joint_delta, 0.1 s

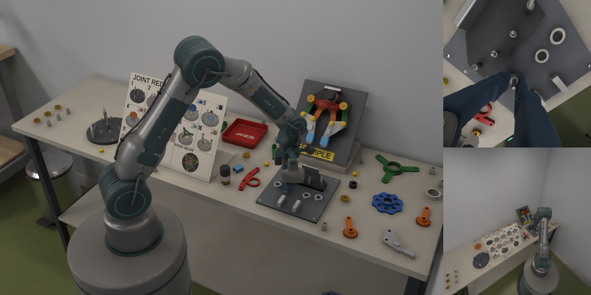R joints 25 31 109 0 40 -157, 500 -218 885, 0 0 -100, -75 -66 0, 14. Torso joints 143. Base. Camera -491 -879 1911, 58 56 -59, 67 -75 -5

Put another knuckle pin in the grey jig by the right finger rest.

R501477495500527499500
